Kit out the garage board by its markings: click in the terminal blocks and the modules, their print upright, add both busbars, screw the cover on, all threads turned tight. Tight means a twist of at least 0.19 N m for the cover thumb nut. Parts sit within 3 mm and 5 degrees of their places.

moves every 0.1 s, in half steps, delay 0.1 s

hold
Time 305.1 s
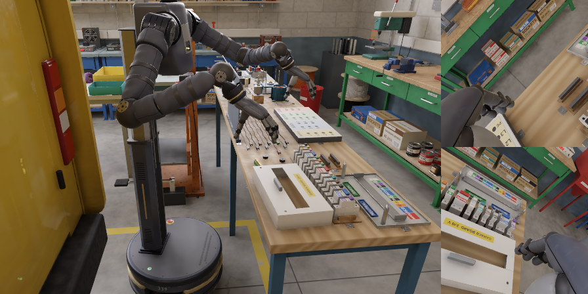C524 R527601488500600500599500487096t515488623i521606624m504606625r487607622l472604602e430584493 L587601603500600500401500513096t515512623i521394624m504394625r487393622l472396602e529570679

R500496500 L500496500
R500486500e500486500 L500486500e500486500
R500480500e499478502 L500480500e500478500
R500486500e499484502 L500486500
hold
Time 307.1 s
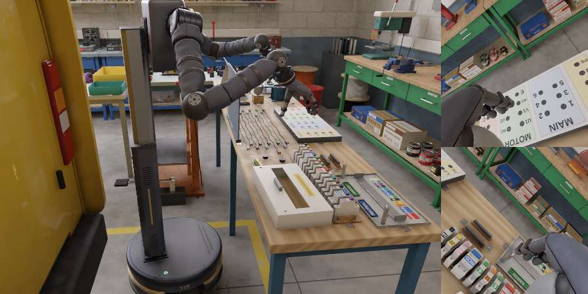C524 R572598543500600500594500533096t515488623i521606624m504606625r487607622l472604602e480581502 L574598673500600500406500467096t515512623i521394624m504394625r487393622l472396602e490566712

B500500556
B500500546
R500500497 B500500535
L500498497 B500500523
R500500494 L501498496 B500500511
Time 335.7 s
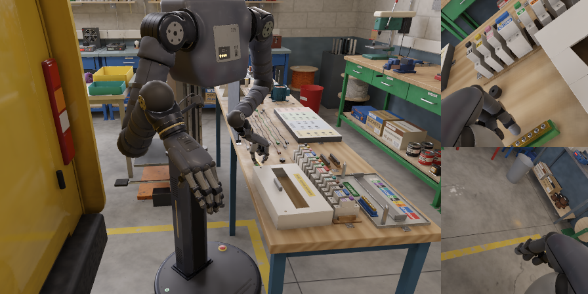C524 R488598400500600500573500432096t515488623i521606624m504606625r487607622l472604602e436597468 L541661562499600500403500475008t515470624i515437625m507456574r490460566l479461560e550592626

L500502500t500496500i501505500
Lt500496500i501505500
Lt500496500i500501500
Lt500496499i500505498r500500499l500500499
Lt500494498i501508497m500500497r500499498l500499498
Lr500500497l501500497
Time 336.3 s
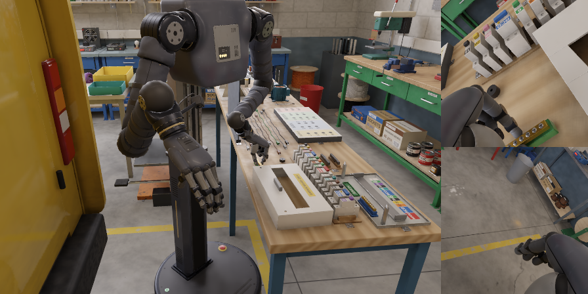C524 R488598400500600500573500432096t515488623i521606624m504606625r487607622l472604602e436597468 L541661562499600500403499475001t515465625i516442626m506456574r490460566l479461560e550593625

L502498501t500493498i501508498m500500497r500500497l501500497
L504480501t500492498i501508498m500500497r500500497l500500498
L513460500t501491497i501508497m500500497l500499498
R500500500 L535444499t502490497i502510497m500500497r500499498l500499498
L561434499501502498500t502488496i502511496m500500497r500499497l501499498e549476513
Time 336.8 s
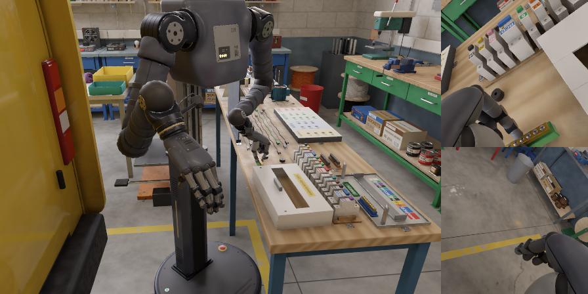C524 R488598400500600500573500432096t515488623i521606624m504606625r487607622l472604602e436597468 L543657562499600500403499475000t515464624i516445625m507456569r490460562l478460556e551592627

L576432497498504499500e562470514
L583438492500504500500t502486495i502513495m500500497r500499497l500499498e562468511
L585450481500504500500e555474500
L585460468500504500500e552482489
L586476455501504498500m500499498r500499498l500499498e545496475
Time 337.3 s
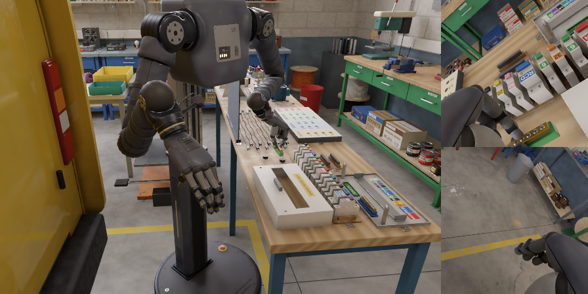C524 R489598400500600500573500432096t515488623i521606624m504606625r487607622l472604602e436597468 L563640560500600500402500478000t515464624i516445625m507456565r490458558l478459553e566584629

L585490444501504498500e538504464
L582498438500504500500e534508458
L582500438498504499500e532508456
L582500438498504499500e531508455
L582498438500504500500e529506451
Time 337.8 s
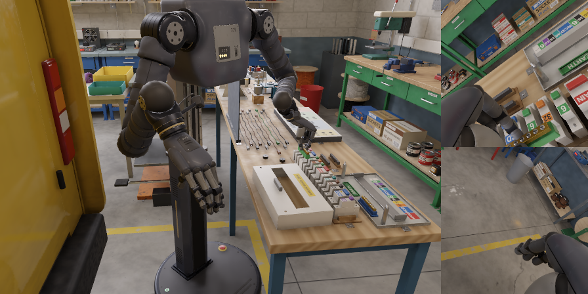C524 R489598400500600500573500432096t515488623i521606624m504606625r487607622l472604602e436597468 L586637545500600500402500482000t515464624i516445625m507455564r490458556l478458551e576585620

L581498435500504500500e529504448
L580498437498504499500e527504447
L582498438498504499500e527502447
L582502438500504500500e524502444
L578516440500504500500e520502443
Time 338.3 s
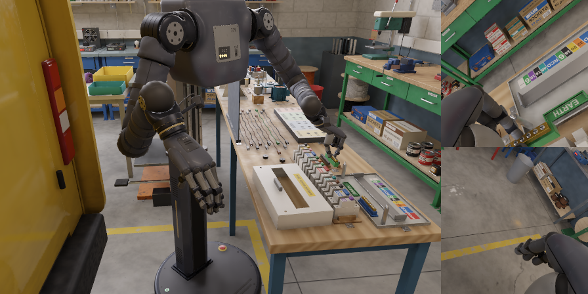C524 R488598400500600500573500432096t515488623i521606624m504606625r487607622l472604602e436597468 L609637528500600501401500485000t515464624i516445625m507455564r490458556l478458551e584586605

L568534448498504499500e511504447
L547562464e498510459
L524582481
L507574495
L499552502
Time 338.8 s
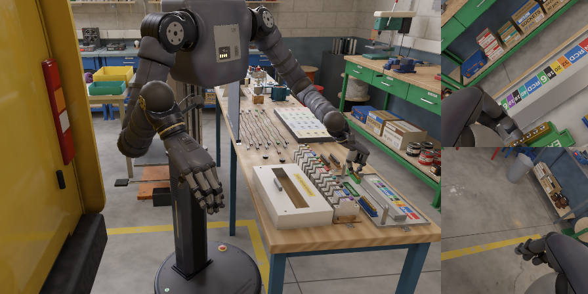C524 R489598400500600500573500432096t515488623i521606624m504606625r487607622l472604602e436597468 L625650516500600501401500488000t515464624i516445625m507455564r490458556l478458551e586588592

L497528503
hold
hold
hold
hold
L499502502500496500500
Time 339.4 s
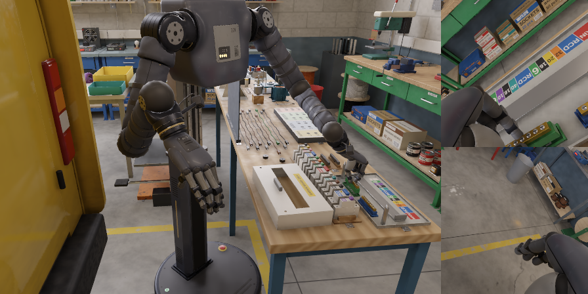C524 R489598400500600500573500432096t515488623i521606624m504606625r487607622l472604602e436597468 L625657516500600500401500488000t515464624i516445625m507455564r490458556l478458551e584590590

L497504500500494500500
L497506500
L500510500
L500512500
L499510502
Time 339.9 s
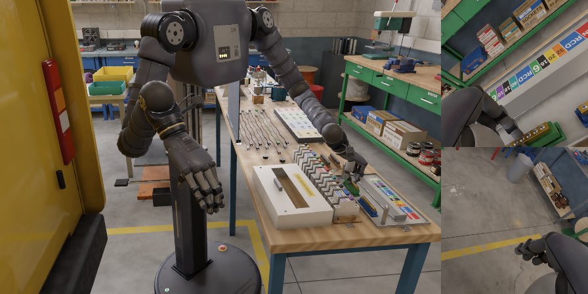C524 R488598400500600500573500432096t515488623i521606624m504606625r487607622l472604602e436597468 L625659516500600500401500485000t515464624i516445625m507455564r490458556l478458551e583591589

L499510502
L499512502
L496514502
L496518502
L496522502500500503500
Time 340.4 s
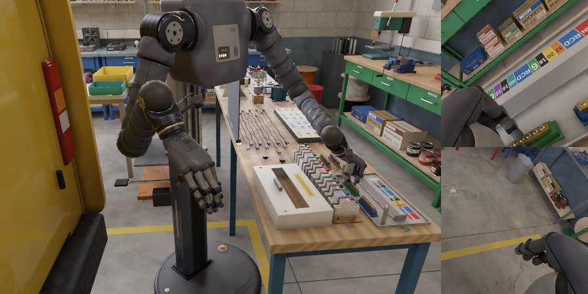C524 R488598400500600500573500432096t515488623i521606624m504606625r487607622l472604602e436597468 L624660516501600500401501485000t515464624i516445625m507455564r490458556l478458551e582591589

L495528503
L492532503
L492534503
L503502500500500503500
L503502500502500504500
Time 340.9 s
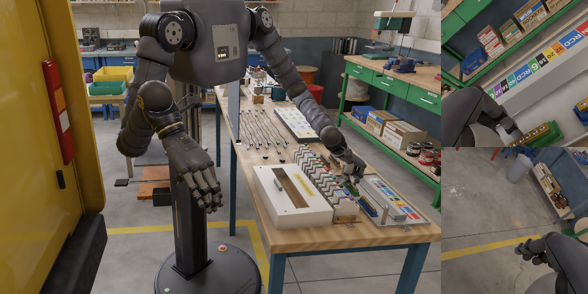C524 R488598400500600500573500432096t515488623i521606624m504606625r487607622l472604602e436597468 L624661516502600499401502485000t515464624i516446625m507455564r490458556l478458551e582591589

hold
hold
hold
hold
L498498499t501492498i501507498
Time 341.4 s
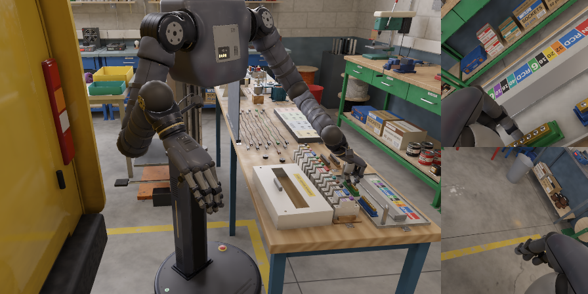C524 R488598400500600500573500432096t515488623i521606624m504606625r487607622l472604602e436597468 L625660516501600500401501485000t515465624i517446625m507455563r490458556l478458551e582591589

L497494500t500499500i500501500
L500492500t500502500i500499500
L500486500502500501500t500503500i500498499
L497470500t500504499i500497499
L494454500t500507500i499491500m500500502r500501502l500501501
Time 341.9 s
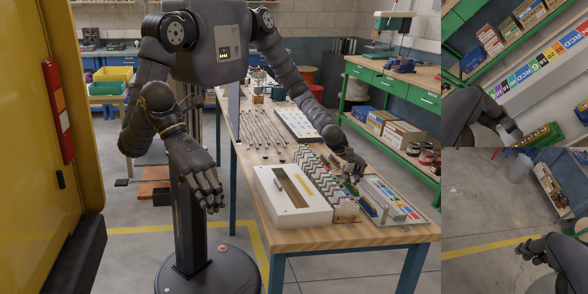C524 R489598400500600500573500432096t515488623i521606624m504606625r487607622l472604602e436597468 L624659516500600500401500485002t515467624i516444625m507455563r490458556l478458551e583591589

L484438500t500514500i499483500m500502504r500501504l500502503
L469430497t500521501i499477501m500501503l501502506
L446440493500504500500t500526500i499474500m500501506r500501506l500501504e503496508
L424458490t500518500i500480500m500500506l500500502
L416472491502504501500m499500506r500501505l500500502
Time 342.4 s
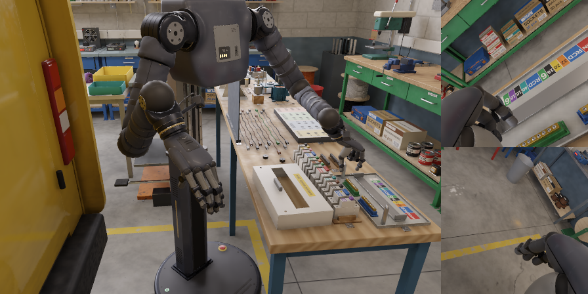C524 R489598400500600500573500432096t515488623i521606624m504606625r487607622l472604602e436597468 L617643515500600500401500486036t515489625i515419626m507456568r490459561l478460556e584590592

L417484489502504501500t500503500r500500502
L440500493502504501500i500499500m500500502r500500502
L466510494l500500501
L486508498499502502500
Ll501500501
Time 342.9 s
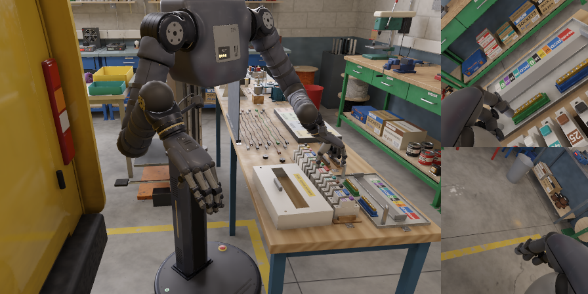C524 R488598400500600500573500432096t515488623i521606624m504606625r487607622l472604602e436597468 L599640513500600501401500489051t515499625i515408625m506457574r490460566l478460558e579593591

L500500500500500500500l501501501
L500500500
L500504500t501497500i500505500
L502518501t501489500i500513500
L502534501t500489500i500513500
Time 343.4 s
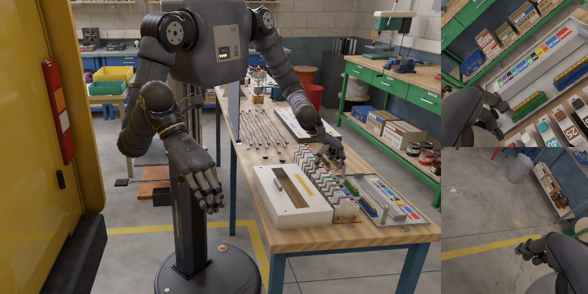C524 R488598400500600500573500432096t515488623i521606624m504606625r487607622l472604602e436597468 L599641513499600500401500490048t515497625i515411625m506457574r490460566l479461559e579593591

L500544500498500499500t500489500i500512500e493504499
L500546500t500490500i500510500e494504498
L502534501t500491500i500505500
L500520500t500501500i500501500
L500510500t500498499i500506499m500500499r500500499
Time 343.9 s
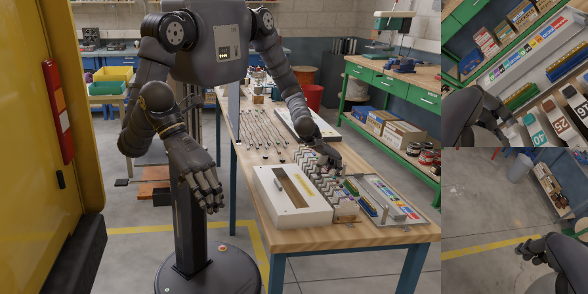C524 R488598400500600500573500432096t515488623i521606624m504606625r487607622l472604602e436597468 L599651513500600500401500490026t515482625i515426625m507457574r490460566l479461559e577595591

Lt501491498i501513497m500500497r500500497l500500498
Lt501483497i502519496
Li502516496m500500497r500500497l501500497
L499496502t501482497i502516497m500500497r500500497
L499480502m500500497l501499498
L500458500m500500497r500500497l500500498
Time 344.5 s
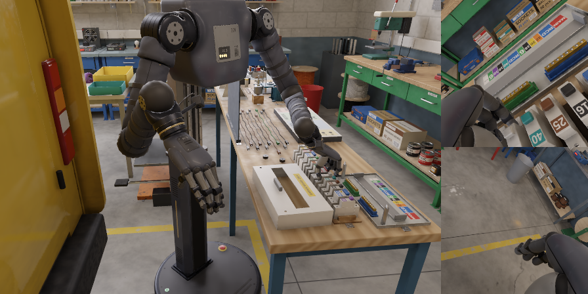C524 R489598400500600500573500432096t515488623i521606624m504606625r487607622l472604602e436597468 L599652513500600500401500490024t515483624i515430625m507457570r491460562l479461556e576595591

L503432500t501483497i502517496m500500497l500500498
L506414502m500500497r499500497l500500498e524484497
L519410508e533478502
L538422517m500500497r500499498l500499498e533474510
L560460528e530472526
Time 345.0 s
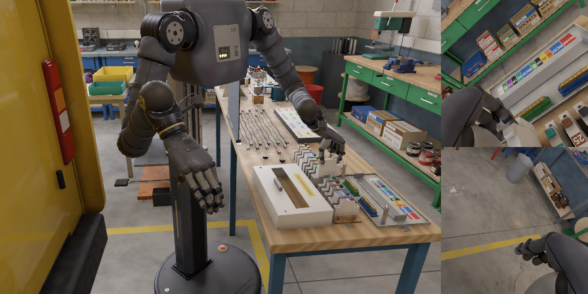C524 R488598400500600500573500432096t515488623i521606624m504606625r487607622l472604602e436597468 L601633514500600500401500490024t515482624i515429625m507456566r490460558l479460553e582591592

L579500536e524472539
L585528539m500499499r499499499l500499499e517476541
L582540539e513478537
L578546538e511480530
L578544535m500499500r500498499l500499499e509484523
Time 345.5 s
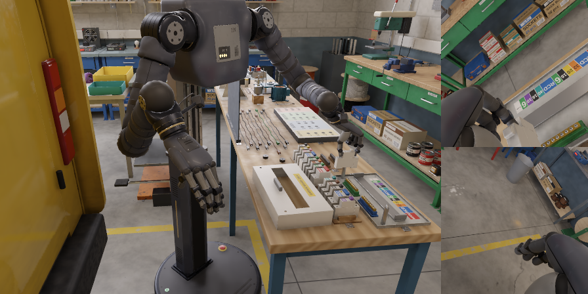C524 R489598400500600500573500432096t515488623i521606624m504606625r487607622l472604602e436597468 L621633523500600500401500490025t515482624i515429625m507456563r490459557l478459551e588584601

L575546535e508486518
L569546533
L549542523
L523536510
L506520502
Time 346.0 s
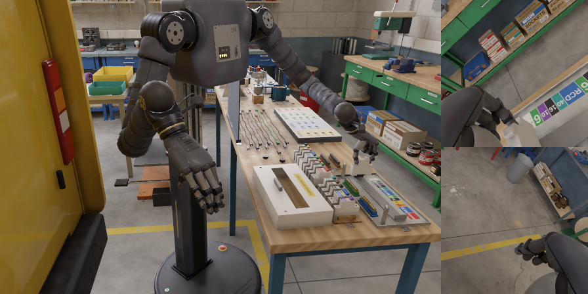C524 R489598400500600500573500432096t515488623i521606624m504606625r487607622l472604602e436597468 L640646532500600500401500490025t515482624i515429625m507455563r490457556l478458550e589581605

L500506500
hold
hold
L499500502
L499502504
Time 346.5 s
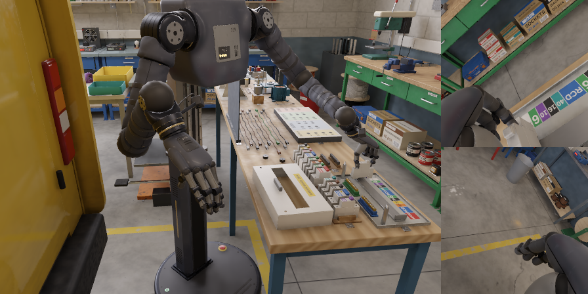C524 R488598400500600500573500432096t515488623i521606624m504606625r487607622l472604602e436597468 L640649532500600500401500490025t515482624i515429625m507455563r490457556l478458550e589582605

L496504507
L496506507
L499510504
L500512500
L498512499
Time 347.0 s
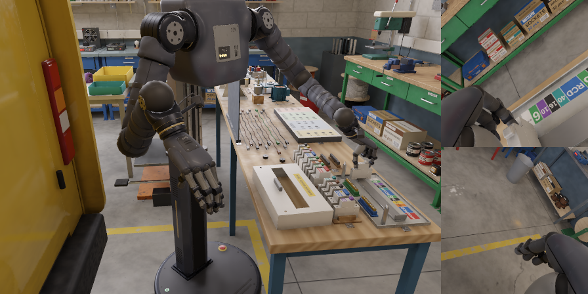C524 R488598400500600500573500432096t515488623i521606624m504606625r487607622l472604602e436597468 L640650534500600500401500490025t515482624i515429625m507455563r490457556l478458550e588582605

L499510502
L499510502
L497514503
L496518502
L496522502
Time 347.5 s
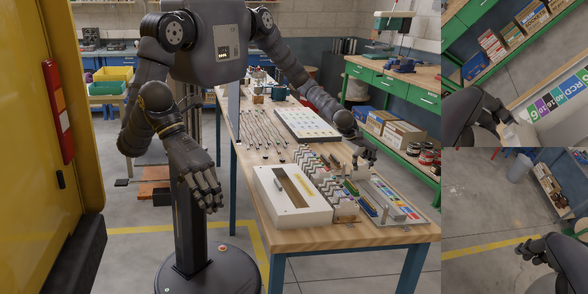C524 R488598400500600500573500432096t515488623i521606624m504606625r487607622l472604602e436597468 L640652533501600499401501490025t515482624i515429625m507455563r490457556l478458550e588583605

L496526505
L495530506
L493534505
L492536503
L506504500500500500500
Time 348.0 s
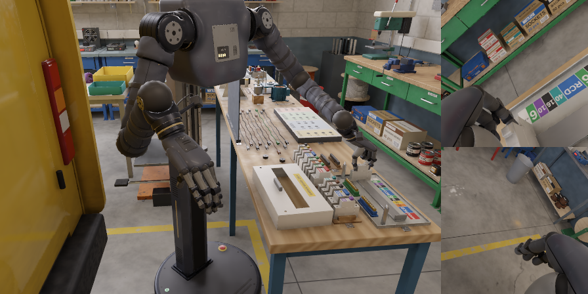C524 R488598400500600500573500432096t515488623i521606624m504606625r487607622l472604602e436597468 L640652533501600499401501490025t515482624i515429625m507455563r490457556l478458550e587584605

hold
hold
L500504500i502514497
hold
hold
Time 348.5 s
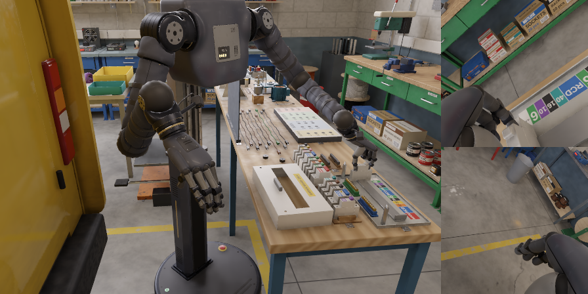C524 R488598400500600500573500432096t515488623i521606624m504606625r487607622l472604602e436597468 L640652533501600499401501489026t515483624i515430625m507455563r490457556l478458550e587584605

L501502498t501483497i502513497
L501496498t501492499i501506499
L501492498t500501500i500499500
L500488500t500502500i500498500
L496470502t500503500i500497500
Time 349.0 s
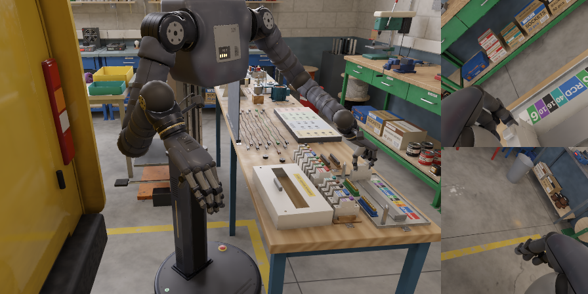C524 R489598400500600500573500432096t515488623i521606624m504606625r487607622l472604602e436597468 L640651533501600499401501490028t514485624i514429625m507455563r490457556l478458550e587583605

L485456505t500503500i500496500
L457460513t500508500i500489500m500501504r500501502l500501501
L429472521502500501500t500515500i500481500m500502507r500502506l501502505
L414482527t501511500m500502507r500501504l500502504e486492541
L408492527t501506500i501491500m500500506r500503504l501502506e483492538
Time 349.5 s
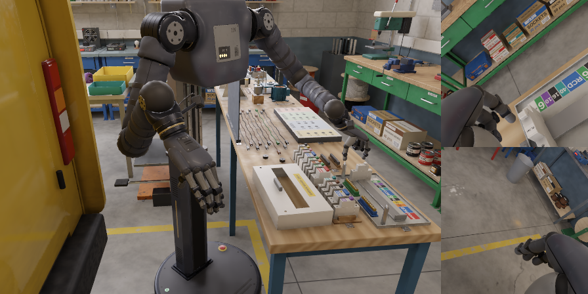C524 R489598400500600500573500432096t515488623i521606624m504606625r487607622l472604602e436597468 L629642536501600499401501490047t514496625i514413626m507457568r490459560l478460553e586581612

L408496527500500503500m500500505r500502504
L408496527l501500504
L410496528502500501500l500500502
L415496525r500500502
L433498519502500501500l500500501
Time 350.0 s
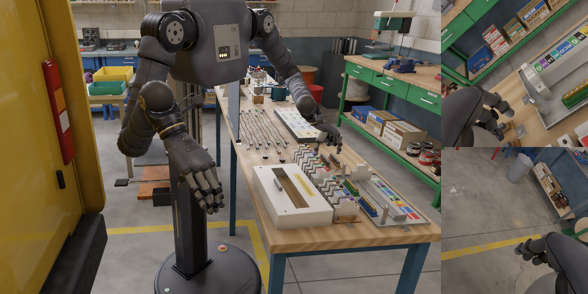C524 R488598400500600500573500432096t515488623i521606624m504606625r487607622l472604602e436597468 L604640544500600500401500490052t515499624i515408626m507457574r490461564l479461559e580580621

L456500512r500499501
L479500506r500499501
hold
L500500500
hold
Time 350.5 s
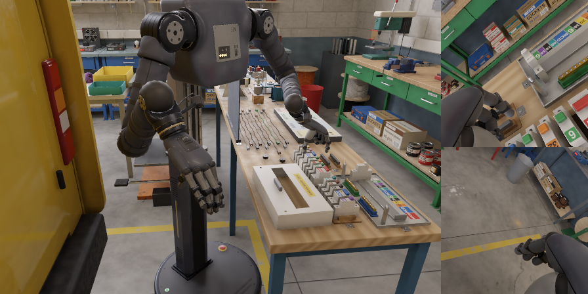C524 R488598400500600500573500432096t515488623i521606624m504606625r487607622l472604602e436597468 L596640546500600500401500490052t515499624i515408626m507457574r490460566l478461560e576581624

L500502500t500496500i500503500
L500518500t500488500i500511500e503500497
L499534502
L500542500t500489500i500511500
L499544502t500490500i500511500
L499534502t500491500i500506500
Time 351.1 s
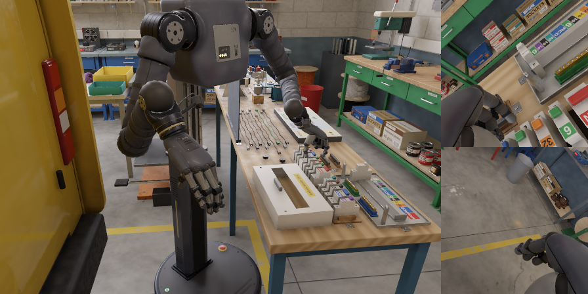C524 R489598400500600500573500432096t515488623i521606624m504606625r487607622l472604602e436597468 L596646547500600500401500490035t515488625i515419626m507457574r490460566l478461560e575583623

L500520500t500493500i500506500
L500508500t500502500i500502500
Lt501497499i501509498m500500499r500500499l500500499
Lt501490498i502515497m500500497r500500497l501500497
Lt501483497i502517496
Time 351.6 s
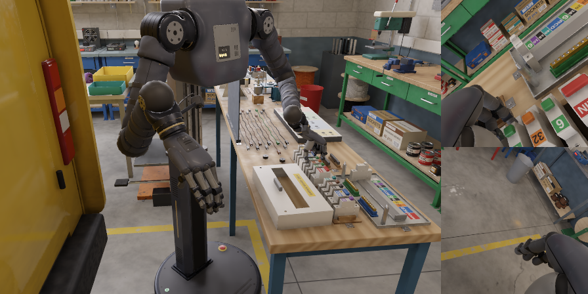C524 R488598400500600500573500432096t515488623i521606624m504606625r487607622l472604602e436597468 L595651547500600500401500490026t515482625i515427626m507457574r490460566l478461560e574584623

L500496500t501483497m500500497r500500497
L500478500t501481496i501517496m500500497r500500497l501500497
L500454500m500500497
L500426500m500500497r500500497
L503406497t501483496m500500497r500500497l500500498e527478505
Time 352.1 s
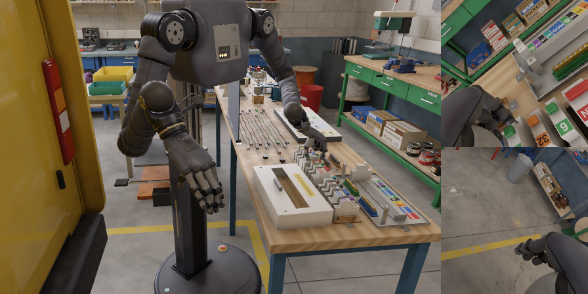C524 R489598400500600500573500432096t515488623i521606624m504606625r487607622l472604602e436597468 L595647547500600500401500490024t515481624i514428625m507457569r490460561l479461555e575583624

L515404492e534478497
L531416485t501483497m500500497r500499497l500499498e533484489
L559454471e531492476
L582490460e528500464
L593508456i503517496m500499498r499499499l500499499
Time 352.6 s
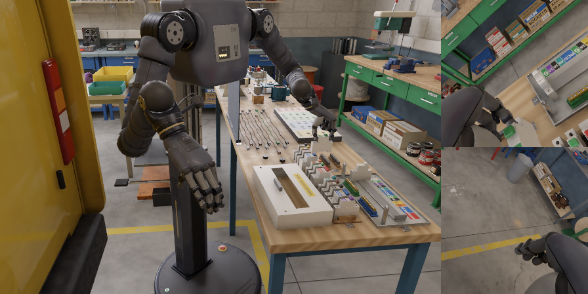C524 R488598400500600500573500432096t515488623i521606624m504606625r487607622l472604602e436597468 L603625543500600500401500490024t515481624i514428625m507457565r491459557l479460552e583578621

L594512454
L594512454
L593512456m500499500r500498499l500499499
L590518459
L581532464e518502452
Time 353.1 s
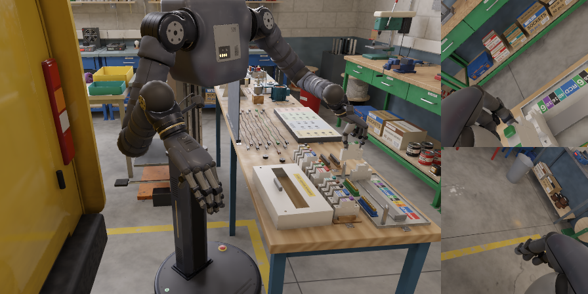C524 R489598400500600500573500432096t515488623i521606624m504606625r487607622l472604602e436597468 L628628531499600501401499489024t515481624i515428625m507456563r490458556l478459551e589580608

L554560483e505508470
L524582502e488516487
L504576511e483518496
L497554510
L496528505
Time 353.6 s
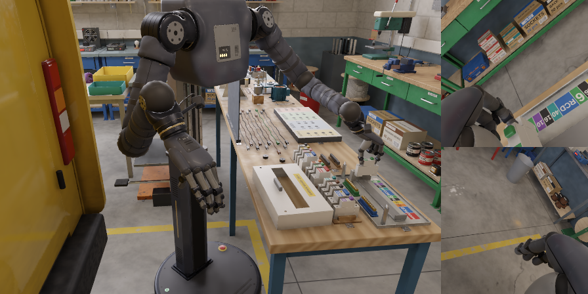C524 R489598400500600500573500432096t515488623i521606624m504606625r487607622l472604602e436597468 L641644527499600501401499490025t515481624i515428625m507455563r490457556l478458551e589583600

L499510502
hold
hold
hold
L497502503
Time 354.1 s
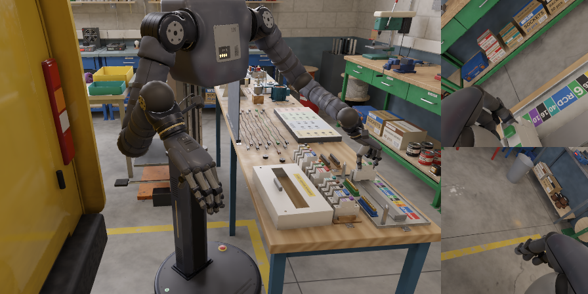C524 R489598400500600500573500432096t515488623i521606624m504606625r487607622l472604602e436597468 L641648528500600500401500490025t515481624i515428625m507455563r490457556l478458551e588584600

L496504507
L496506507
L499508504
L499510502
L498510499
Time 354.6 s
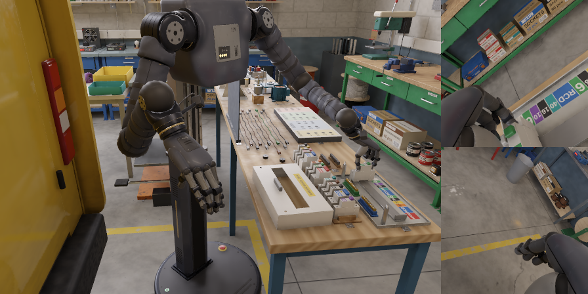C524 R489598400500600500573500432096t515488623i521606624m504606625r487607622l472604602e436597468 L640650529500600500401500490025t515481624i515428625m507455563r490457556l478458551e588584601

L500510500
L499510502
L497512503500502500500
L497516503
L497520503
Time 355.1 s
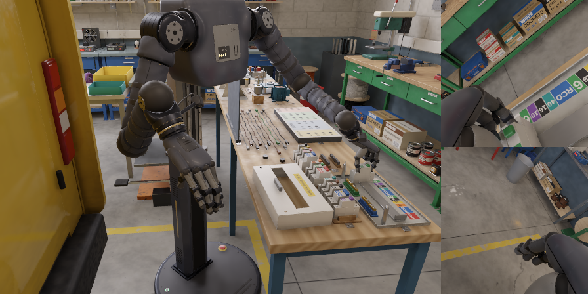C524 R488598400500600500573500432096t515488623i521606624m504606625r487607622l472604602e436597468 L640651529500600500400500490024t515481624i515428625m507455563r490457556l478458551e587585601

L496524505
L495528506
L493532505
L493534505
L492536506
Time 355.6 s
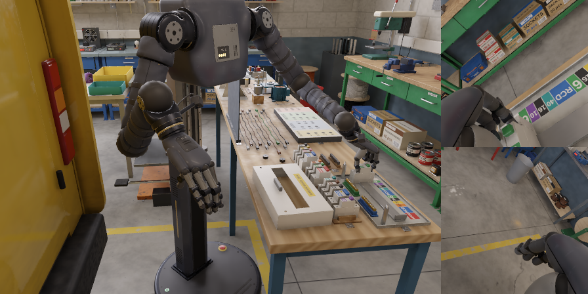C524 R488598400500600500573500432096t515488623i521606624m504606625r487607622l472604602e436597468 L640652529501600499400501490024t515481624i515428625m507455563r490457556l478458551e587585601

L506504500500500500500
hold
hold
hold
L500506500
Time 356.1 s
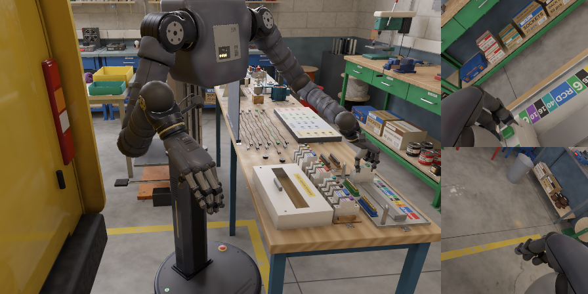C524 R488598400500600500573500432096t515488623i521606624m504606625r487607622l472604602e436597468 L641652529501600499400501490025t514483624i515430625m507455563r490457556l478458551e587586601

hold
Lt502482497i502514497
L500504500t501491499i501507499
L500498500t501500500i500499500
L501496498t500502500i500499500
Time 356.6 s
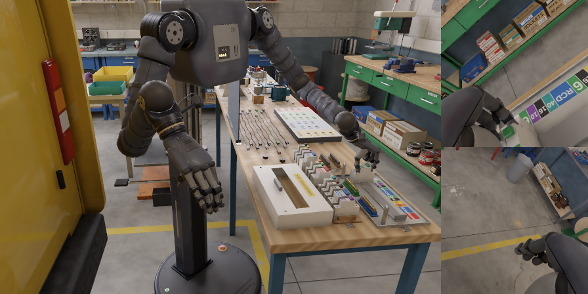C524 R488598400500600500573500432096t515488623i521606624m504606625r487607622l472604602e436597468 L640652529501600499400501490025t515483624i515429625m507455563r490457556l478458551e586585601

L501492498t500503500i500498500
L493484489t500503500i500497500
L481478473t500508500i500490500m500501503r500502502l500501502
L465478449t500515500i500481500m500500506r500501504l500501503
L450480423502500501500t500511500i501482500m500500506r500503505l501502506
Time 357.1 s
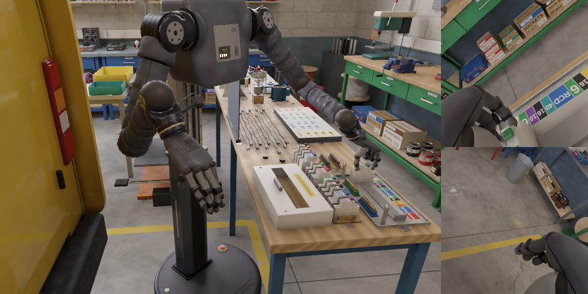C524 R489598400500600500573500432096t515488623i521606624m504606625r487607622l472604602e436597468 L639649526501600499400501490034t515488625i514422625m507455564r490457556l478458551e587586600

L443482412i501489500m500500506r500501506l500501504e490518428
L440484410i500498500m500501505e490516426
L441484412i500502500m500501504r500500504l500500502e485514422
L441484412r500500502e479512419
L442484414r500500502e476506417
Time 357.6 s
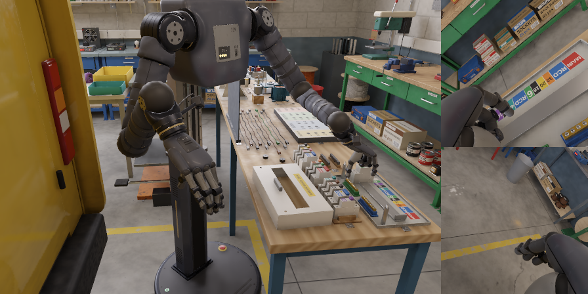C524 R488598400500600500573500432096t515488623i521606624m504606625r487607622l472604602e436597468 L624644503501600500400501490052t515499624i515407625m507456573r490460564l478460557e584591581

L441484412502500501500l500500501e475502415
L442484411m500500501r500500501l500500501e473498414
L442484411e471494414
L453492428e473492430
L467504453l501501501e479492453
